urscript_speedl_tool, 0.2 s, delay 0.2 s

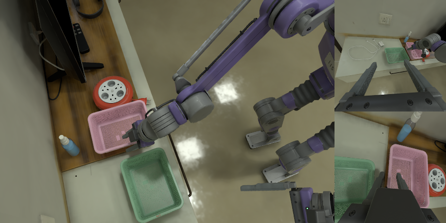R -133 897 328, -52 85 6, -30 -24 92, 36. L 193 682 89, -80 59 9, -14 -33 93, 80. Camera 980, 0 89 45, 100 0 0

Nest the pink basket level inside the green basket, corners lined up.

speedl(in_tool([-0.003, -0.001, 0.018, 0.02, 0.02, -0.04]), a=5) # right
rq_move(172) # right
speedl(in_tool([0.000, 0.000, 0.000, 0.00, 0.00, 0.00]), a=5) # left
rq_move(0) # left
